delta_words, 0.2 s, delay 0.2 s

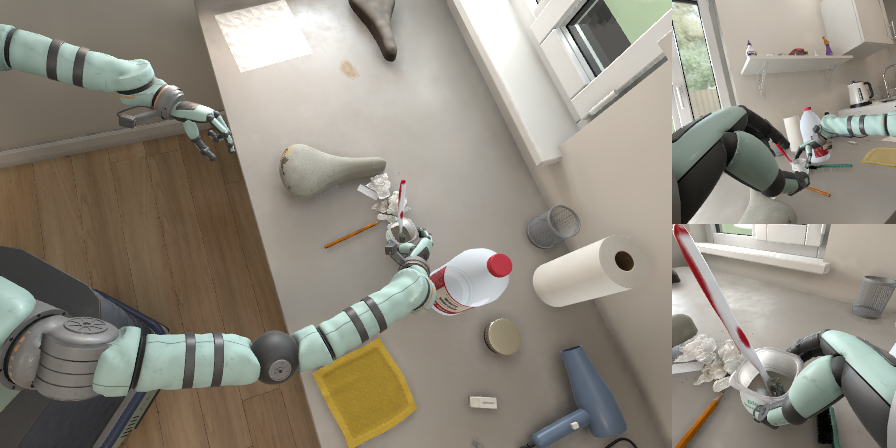R 304 933 317, -29 77 57, 89 0 46, 54, tips 13 7 104, 18 72 105, 3 73 105. L -107 765 415, 51 58 -63, -79 60 -8, 21, tips 13 -16 104, 13 -63 105, 5 -36 62. Camera 975, 14 93 34, 99 -15 0

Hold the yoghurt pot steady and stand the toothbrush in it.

R down 1 tipaway 0 open 4t500498500i500502500m500503500 L right 0 open 1t500500500i501501500m500500500
